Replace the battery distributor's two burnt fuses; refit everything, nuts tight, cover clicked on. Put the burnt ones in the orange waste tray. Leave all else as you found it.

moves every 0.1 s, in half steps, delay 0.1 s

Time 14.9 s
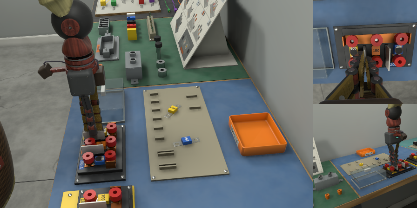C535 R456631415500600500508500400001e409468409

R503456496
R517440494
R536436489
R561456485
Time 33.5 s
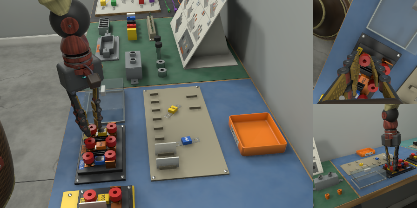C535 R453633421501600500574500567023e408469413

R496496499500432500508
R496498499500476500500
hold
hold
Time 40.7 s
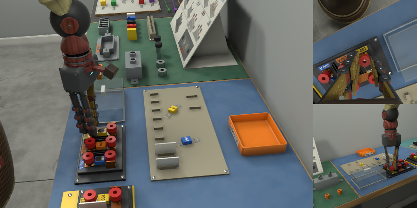C535 R453633422500600500530500595023e409469413

hold
R498496500500510500500
R498496500500550500500
R498496498500592498500
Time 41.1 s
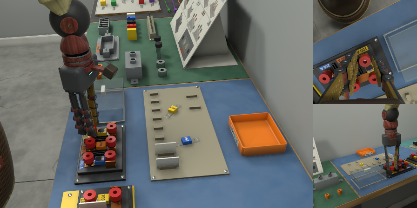C535 R453633422500600500532500595031e409469413

R498496498500614498500
R498496498500618500500
R498496500500616500500
R498496500500616500500
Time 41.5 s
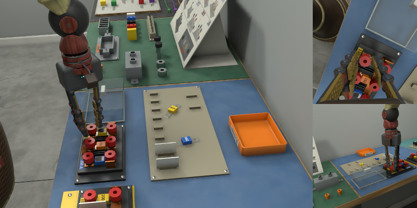C535 R453633421501600500590499545031e408468413

R498496498500618500500
R498498498500618500500
R498498498500618500500
R498496498500616500500
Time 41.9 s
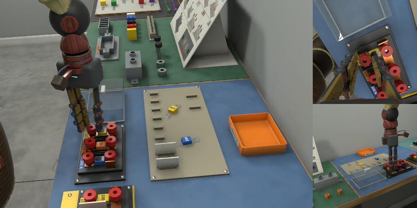C535 R453632422500600500591499459031e408468413

R498496498500616500500
R496498499500618498500
R496498499500618498500
R498496498502616500500
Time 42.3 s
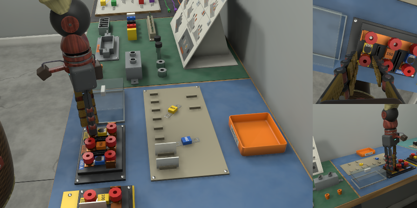C535 R453633422501600500526499404031e408469413

R498496498502616500500
R498496498500618500500
R498496500500618500500
R498498500500618500500
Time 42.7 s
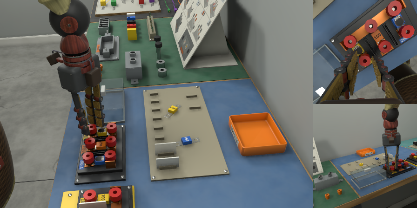C535 R453632421500600500442500418031e408469413

R496498497500616500500
R496496497500616500500
R498496498500618498500
R498498500500618498500
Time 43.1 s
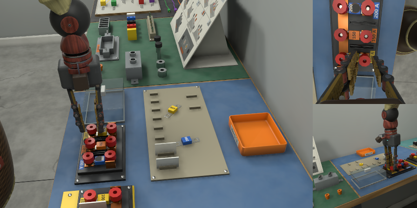C535 R453632421500600500400500493031e408469413

R498498500500616500500
R498498500500608500500
R498498498500568500500
R496498497500524500500
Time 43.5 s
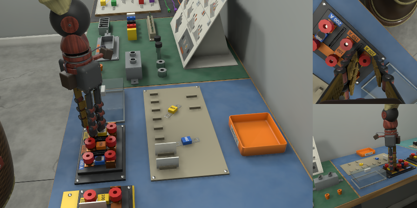C535 R453633422500600500429500571031e408469413

hold
hold
R498496500500500498488
hold
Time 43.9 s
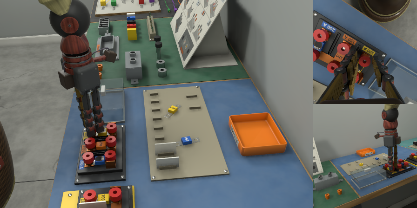C535 R453633421500600500437500578031e409469413

hold
hold
hold
hold
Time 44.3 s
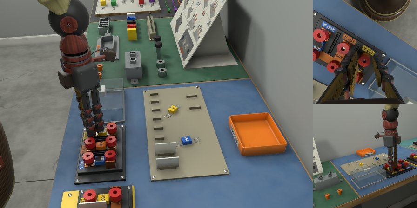C535 R453633422501600500438501578028e408469413

hold
hold
R498498498500492500495
R498498498500452500500
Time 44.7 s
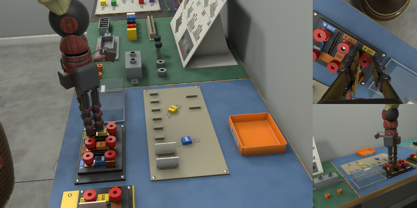C535 R453633422501600500438501578023e408469413

R498496498500408500500
R498496498500386500500
R498496498500382500500
R498496498500382500500
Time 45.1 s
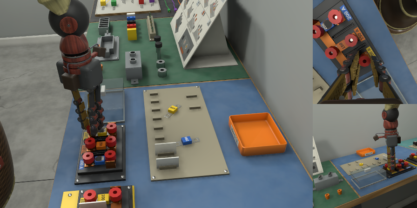C535 R453633422501600500405501531023e408469413

R498496498500384500500
R500496500500384500500
R500496500500382500500
R500496500500382500500
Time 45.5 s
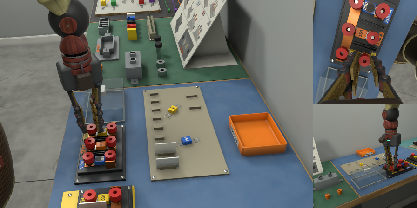C535 R453633421501600500415501447023e408469413

R500496500500382500500
R500496500500382500500
R498496500500382500500
R498496500500384500500
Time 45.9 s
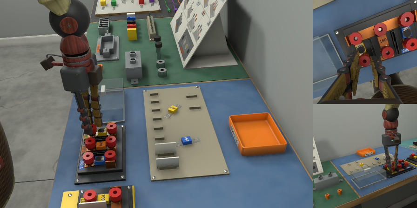C535 R453633421500600500488500401023e408469413

R498496500500384498500
R498496502500382498500
R498496502500382500500
R498496502500382500500
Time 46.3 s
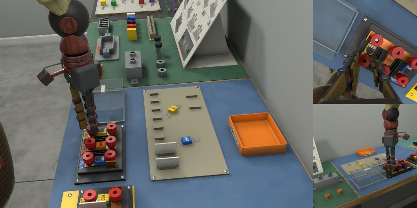C535 R453633421501600500569500428023e408469413

R498496500500382500500
R498496500500382500500
R498496500500384498500
R496496499500384498500
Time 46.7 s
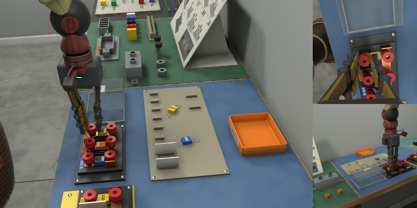C535 R453633421500600500600500508023e408469413

R496496499500382500500
R498496500500382500500
R496496499500390500510
R498496500500432500507
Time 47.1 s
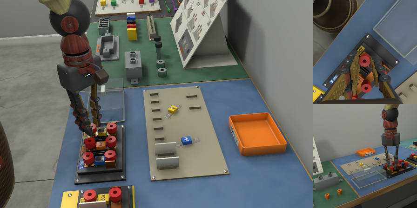C535 R453632422500600500558500582023e408469413

R498496500500476500500
hold
hold
hold
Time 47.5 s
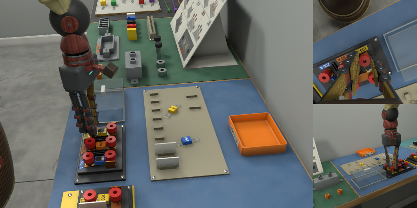C535 R453632422501600500530500595025e408469413

R496498497500508500500
R497498495502550500500
R496496497502594500500
R498496498500612500500
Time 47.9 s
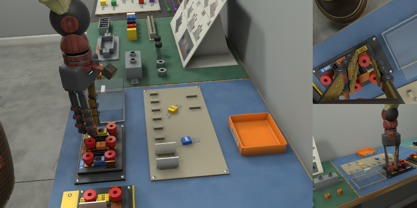C535 R453632422500600500545500590030e408469413

R498496500500616500500
R498496500500618500500
R498496498500618500500
R498498498500616500500
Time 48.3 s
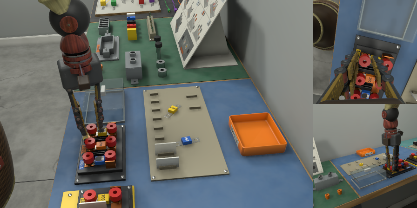C535 R453632422500600500597499524030e408468413

R498498498500616500500
R498496498500618500500
R498496498500618500500
R498496500500618500500
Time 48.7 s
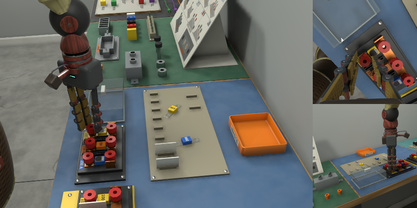C535 R453632422501600500580500440030e408468413

R498496500500616500500
R498496498500616500500
R496498497502618500500
R496498497502618498500
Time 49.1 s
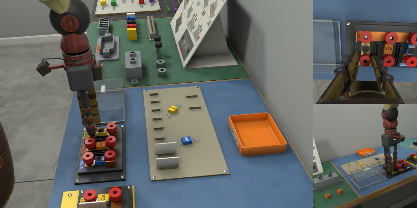C535 R453632422500600500505500400030e408468413

R498498498500616500500
R498496500500616500500
R498496500500618500500
R498496500500618500500
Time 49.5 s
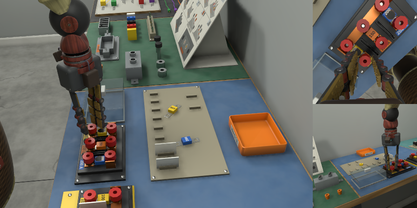C535 R453632422501600500426501433030e408468413

R498498498500618500500
R498498498500616500500
R496498497500616500500
R498498500500618498500
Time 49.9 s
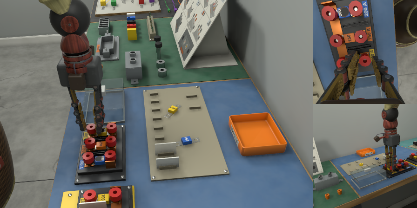C535 R453632422500600500401500515030e408469413

R498498500500610498500
R496496497500568500500
R498496498500524500500
hold
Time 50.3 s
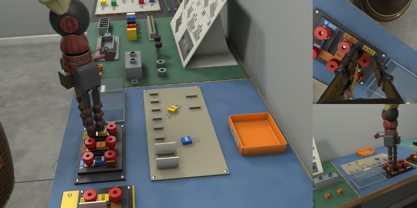C535 R453632422500600500436500577030e408469413

hold
R496498499500500500488
hold
hold
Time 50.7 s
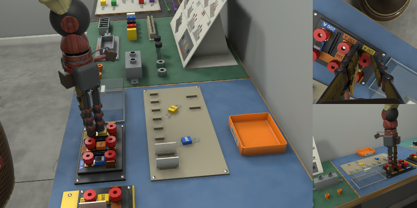C535 R453633422500600500438500578030e408469413

R498496498
hold
hold
hold
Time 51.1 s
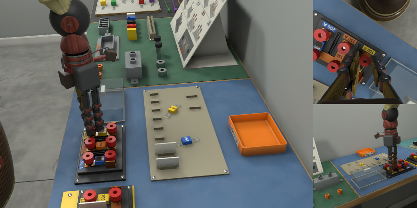C535 R453632422500600500438500578024e408469413

hold
R498496500502490500500
R498496500502450500500
R498496500500408500500
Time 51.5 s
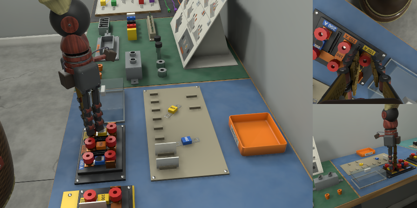C535 R453632421500600500432500573023e408469413

R498496500500388500500
R498496500502382500500
R498496500502382500500
R498496500500384500500
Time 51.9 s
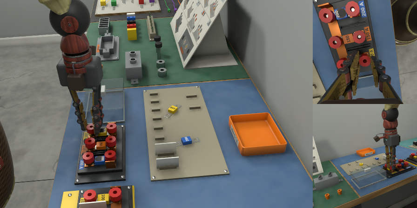C535 R453632422500600500400500498023e408469413

R498496500500384500500
R498496500502382500500
R498496500502382500500
R498496500500384500500
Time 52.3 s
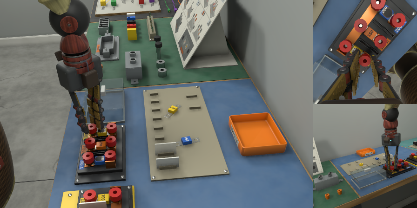C535 R453632421500600500438500422023e408469413

R498496500500384500500
R498496500500382500500
R498496500500382500500
R498496500500382500500
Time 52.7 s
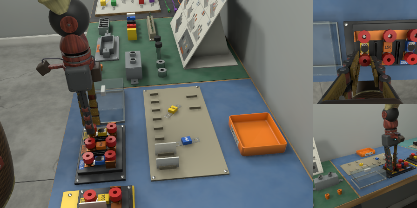C535 R453632421501600500521500402023e408469413

R498496500500384500500
R498496500500384500500
R498496500500382500500
R498496500500382500500
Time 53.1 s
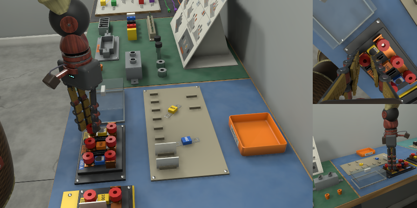C535 R453632421500600500589500454023e408468413

R498496500500384500500
R498496502500384500500
R498496502500382500500
R498496502502382500500
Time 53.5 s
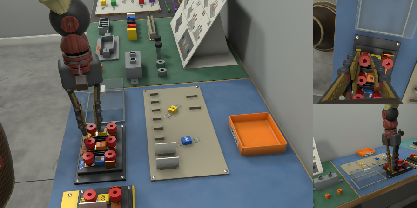C535 R453632421500600500592500539023e408468413

R496496499502382500500
R496496499502392500510
R496496499500432500507
hold
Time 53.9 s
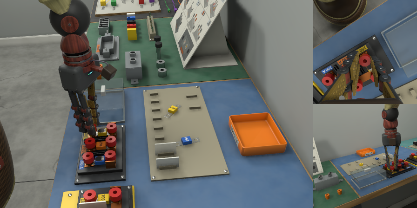C535 R453632421500600500535500594023e408468413

R496496499502496500500
hold
hold
R498498498500510500500
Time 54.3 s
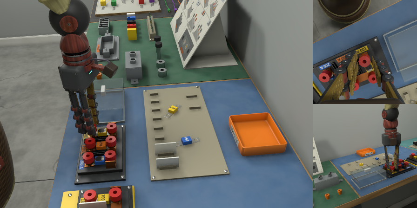C535 R453632422500600500530500596030e408468413

R498498498500550500500
R498496498500594500500
R498496498500614500500
R498496500500616500500
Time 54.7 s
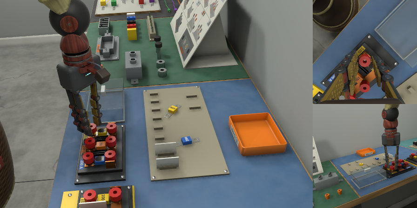C535 R453632422500600500570500571030e408468413

R498496500500616500500
R498496498500618500500
R498498498500618500500
R498498498500618500500
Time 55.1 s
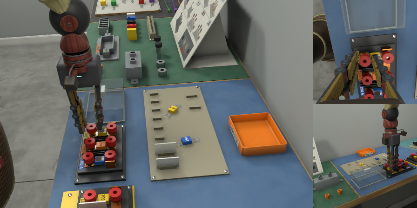C535 R453632422500600500600500491030e408468413

R498498500500616500500
R496496499500616500500
R496496497500618500500
R498496498500618500500
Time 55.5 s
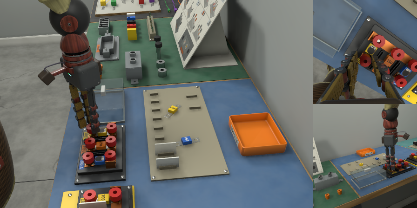C535 R453632422500600500557500418030e408468413

R498498498500618500500
R498498500500616500500
R498498500502616500500
R498496498502618498500
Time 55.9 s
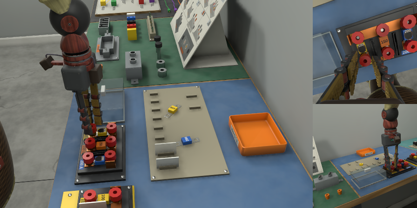C535 R453632422500600500472500404030e408468413

R496496497500618500500
R496496497500616500500
R498498500500616500500
R498498500500618500500
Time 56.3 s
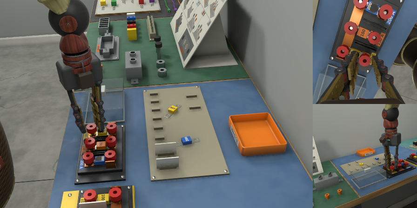C535 R453632422501600500408501461030e408468413

R498498498500618500500
R498498498500616500500
R498498498500616500500
R498498500500610500500
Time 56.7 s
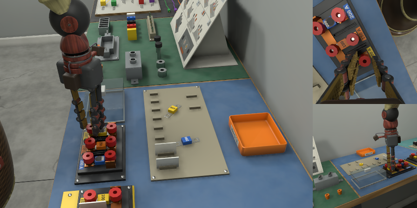C535 R453632422500600500411500546030e408468413

R498498500500568500500
R496496497500524500500
R496496497
hold
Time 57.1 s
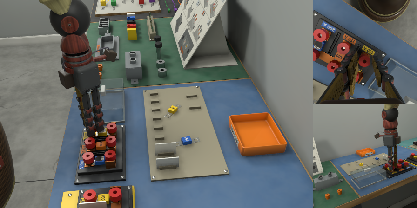C535 R453632422500600500438500578030e409468413

R498498500500500498488
hold
hold
R498496498
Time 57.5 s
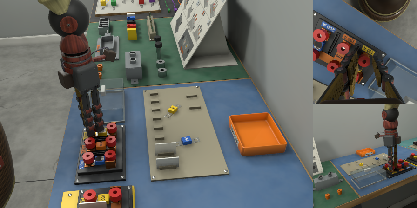C535 R453633422501600500438500578030e408468413

hold
hold
hold
hold
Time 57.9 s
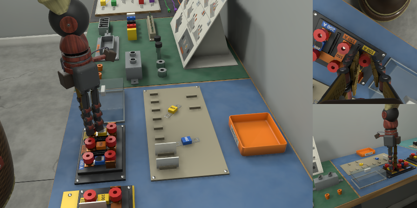C535 R453632422501600500438500578023e408468413

R498496498500492500500
R498496498500450500500
R498496498500406500500
R498496498500388500500
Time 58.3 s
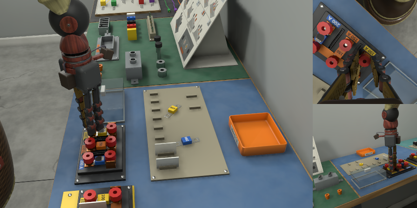C535 R453632422501600500420501560023e408468413

R498496498500384500500
R498496498500382500500
R498496500500382500500
R498496500500382500500
